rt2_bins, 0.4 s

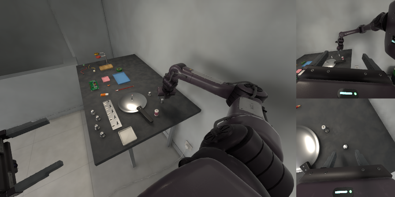R 505 -524 83, 35 -24 -91, -57 -82 0, 60. L 373 47 355, -2 -100 -7, -96 4 -29, 110. Camera 118 -55 621, 56 -47 -68, -64 -77 0

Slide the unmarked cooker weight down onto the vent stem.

0 140 120 92 128 128 128 117 128 128 128 128 128 128 0
